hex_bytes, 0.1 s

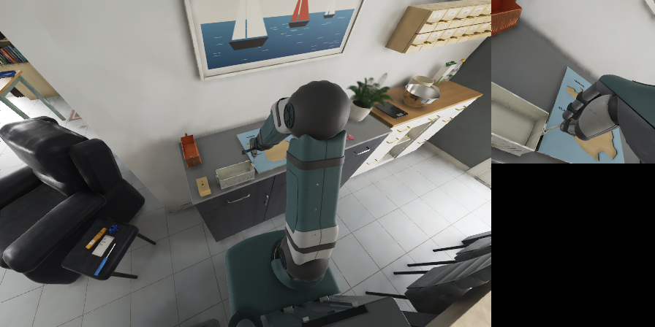R 44 644 571, 0 100 0, -17 0 99, 3, tips 15 37 124, 21 53 125, 4 57 126. Base. Head -12 52. Camera 810, 0 78 62, 100 0 0

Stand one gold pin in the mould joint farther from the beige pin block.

80D80282F800800800FFF80083A7F37FA7DC7F88097DF7FA800800800800800
